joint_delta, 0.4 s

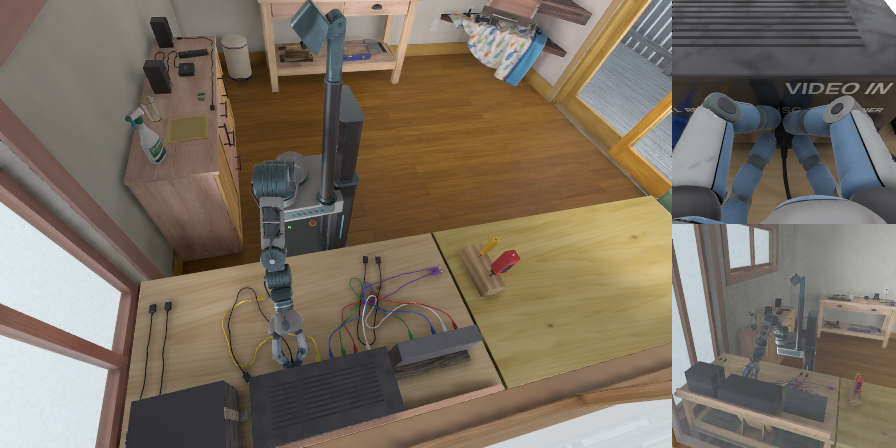R joints -68 -11 39 104 -9 -23 127, 196 766 90, 3 87 -50, 69 -38 -62, 23, tips 0 -18 154, 12 0 152, 0 24 156, -23 0 157. Torso joints 557. Base. Camera 179 956 1083, -20 -54 -82, -96 26 7

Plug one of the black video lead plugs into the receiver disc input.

R495502518474502502503478t500514492i481500487m500469481r532500480 B500500500
